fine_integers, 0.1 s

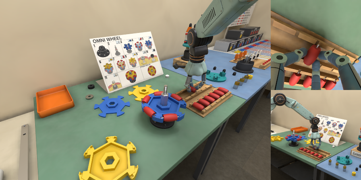R 421 -446 41, -3 -17 -98, -16 -97 17, 22, tips 0 -29 148, 12 7 147, -12 7 148. Base. Camera 214 167 376, 62 -60 -51, -71 -71 -2
42136,-44622,4092,29578,-2475,-175,2162,0,-2915,14786,1172,715,14732,-1157,706,14772,0,0,0

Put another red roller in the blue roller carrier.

41842,-43891,7409,29659,-2954,-19,662,0,-2205,14581,981,269,14552,-929,329,14621,1,-13,0
